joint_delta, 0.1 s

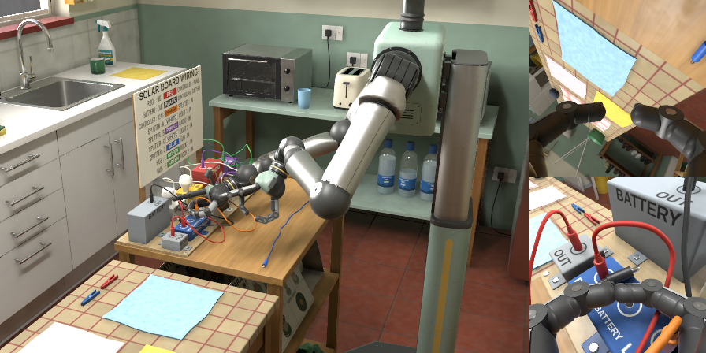R joints 26 -5 -29 51 -23 -5 95, 676 152 71, 60 72 -35, 75 -66 -5, 0, tips 0 -10 126, 23 96 135, 0 4 125, -23 101 130. L joints 20 43 -59 123 -1 -113 70, 440 262 142, 38 55 -75, -86 -8 -50, 20, tips 0 20 129, 23 -102 129, 0 -18 130, -23 -101 130. Torso joints 852. Base. Camera -58 1860 947, 25 -89 -37, -96 -28 1

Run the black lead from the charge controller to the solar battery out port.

R529501492465477526490500t500506498i500494504m500493498r500493506 L499499501498501501498501t500500499i500500501m500499500r500498498 B500500500
